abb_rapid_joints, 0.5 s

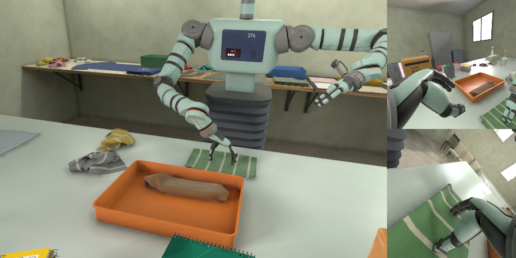R joints 41 24 -50 79 90 -69 -31, 433 -12 15, 0 2 -100, 0 100 2, 70, tips 12 -2 104, 18 80 106, 4 80 105. L joints 17 93 -29 118 141 -16 -6, 443 273 270, 8 -71 -70, -96 12 -24, 40, tips 12 -13 104, 17 -65 105, 4 -65 105. Torso joints 288. Base. Camera 1283 77 470, -90 -22 -37, -25 97 3
T_ROB_R: MoveAbsJ [41.4,23.9,-50.2,79.0,90.3,-69.1,-30.8], vmax, fine, tool0;
T_ROB_R: g_MoveTo 70.1;
T_ROB_R: Set_thumb [12.4,-2.5,104.4];
T_ROB_R: Set_index [17.7,80.1,105.6];
T_ROB_R: Set_middle [3.5,80.3,105.1];
T_ROB_L: MoveAbsJ [16.6,92.5,-28.9,117.6,141.4,-16.0,-6.2], vmax, fine, tool0;
T_ROB_L: g_MoveTo 39.8;
T_ROB_L: Set_thumb [12.2,-13.0,104.2];
T_ROB_L: Set_index [17.5,-65.5,105.1];
T_ROB_L: Set_middle [3.8,-65.3,105.2];
Set_torso [287.6];
Set_base [0.0,0.0,0.0];

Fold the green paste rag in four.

T_ROB_R: MoveAbsJ [41.2,23.6,-50.2,78.3,90.2,-68.8,-31.4], vmax, fine, tool0;
T_ROB_R: g_MoveTo 68.2;
T_ROB_R: Set_thumb [12.4,-0.4,104.3];
T_ROB_R: Set_index [17.7,80.3,105.6];
T_ROB_R: Set_middle [3.5,79.4,105.0];
T_ROB_L: MoveAbsJ [16.7,92.5,-29.0,117.6,141.4,-16.0,-6.2], vmax, fine, tool0;
T_ROB_L: g_MoveTo 40.0;
T_ROB_L: Set_thumb [12.3,-12.8,104.2];
T_ROB_L: Set_middle [3.9,-65.9,104.5];
Set_base [0.1,0.1,0.0];
